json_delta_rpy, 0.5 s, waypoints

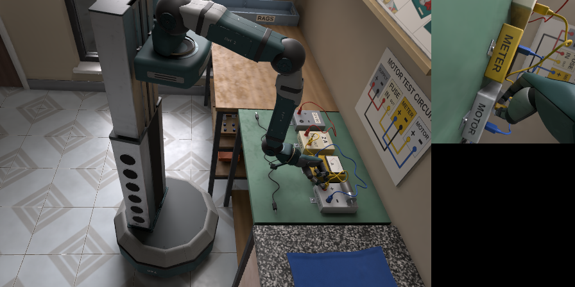R 638 -108 855, 64 -67 -39, 74 67 7, 0, tips 10 36 123, 16 56 125, 7 45 63. Base. Camera 303 -863 1762, -7 68 -73, 98 19 8

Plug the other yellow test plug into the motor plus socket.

{"arm": {"position": {"x": 1.0, "y": 0.2, "z": -2.8}, "rotation": {"roll": 0.2, "pitch": 0.7, "yaw": 0.1}, "thumb": {"thumb_x": 8.6, "thumb_y": 27.9, "thumb_z": -11.9}, "index": {"index_x": 5.9, "index_y": -27.6, "index_z": -13.9}, "middle": {"middle_x": 0.0, "middle_y": 0.1, "middle_z": 0.0}}, "base": {"forward": 0.1, "left": 0.0, "turn_left": 0.0}}
